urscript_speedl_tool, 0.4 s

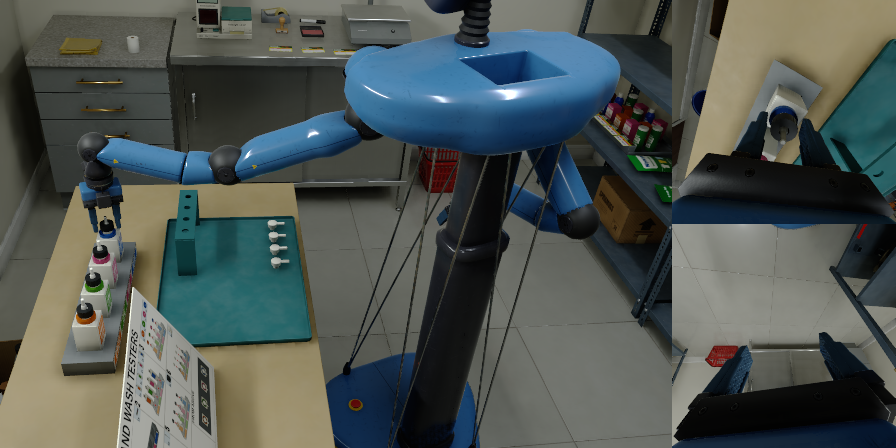R 454 1142 1676, -22 85 47, -90 0 -43, 94. L -526 1013 1363, 0 100 -1, 90 1 43, 45. Base. Camera 1160, 4 58 81, 100 -7 0

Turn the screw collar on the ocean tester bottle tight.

speedl(in_tool([0.000, 0.000, 0.000, 0.00, 0.00, 0.00]), a=5) # right
rq_move(0) # right
speedl(in_tool([0.000, -0.001, 0.002, 0.00, 0.00, 0.00]), a=5) # left
rq_move(254) # left
set_base([0.000, 0.000, 0.000])
